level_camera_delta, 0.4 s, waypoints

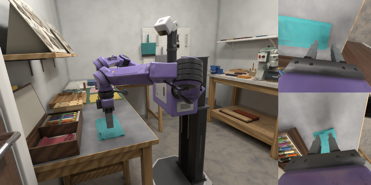R -216 265 863, 0 100 0, 96 0 27, 28. L -150 304 633, 1 100 0, 28 0 -96, 44. Base. Camera 376, -1 26 97, 100 5 0

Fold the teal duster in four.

R482485560500498500504 L502549501504493502500 B500500500
